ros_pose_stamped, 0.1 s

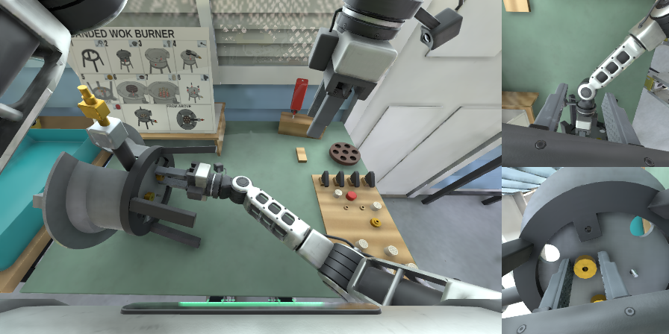R 366 232 137, 9 98 19, -7 20 -98, 32. L 350 -108 325, 3 13 -99, -98 22 0, 44. Base. Head 0 52. Camera 115 0 497, 62 0 -79, 0 -100 0
right_pose: {position: {x: 0.3656, y: 0.2315, z: 0.1371}, orientation: {x: -0.634, y: 0.055, z: -0.002, w: 0.771}}
right_gripper: {position: 0.0323}
left_pose: {position: {x: 0.3499, y: -0.1081, z: 0.3252}, orientation: {x: -0.623, y: 0.779, z: 0.041, w: 0.052}}
left_gripper: {position: 0.0439}
base: {forward: 0.0000, left: 0.0000, turn_left: 0.000}
head: {pan: 0.000, tilt: 0.908}

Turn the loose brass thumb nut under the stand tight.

right_pose: {position: {x: 0.3656, y: 0.2315, z: 0.1371}, orientation: {x: -0.629, y: -0.100, z: -0.191, w: 0.747}}
left_pose: {position: {x: 0.3501, y: -0.1082, z: 0.3252}, orientation: {x: -0.624, y: 0.779, z: 0.041, w: 0.052}}
head: {pan: 0.002, tilt: 0.906}
